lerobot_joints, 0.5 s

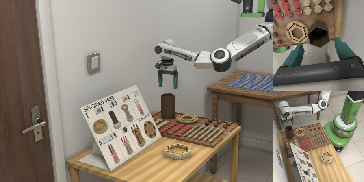R joints -52 58 61 69 -49 -101 88, 878 180 200, 0 0 -100, 100 -2 0, 84. Torso joints 547. Base. Camera -40 2018 774, 50 -82 -28, -86 -51 -3
{"j1.pos": -52.3, "j2.pos": 57.6, "j3.pos": 60.5, "j4.pos": 68.8, "j5.pos": -48.5, "j6.pos": -101.2, "j7.pos": 87.8, "grip.pos": 90, "t1.pos": 547.5, "forward.pos": 0.0, "left.pos": 0.0, "turn_left.pos": 0.0}

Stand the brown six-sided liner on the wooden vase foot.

{"j1.pos": -51.7, "j2.pos": 54.7, "j3.pos": 61.3, "j4.pos": 65.1, "j5.pos": -46.2, "j6.pos": -96.5, "j7.pos": 89.7, "grip.pos": 87, "t1.pos": 547.5, "forward.pos": 0.0, "left.pos": 0.0, "turn_left.pos": 0.0}
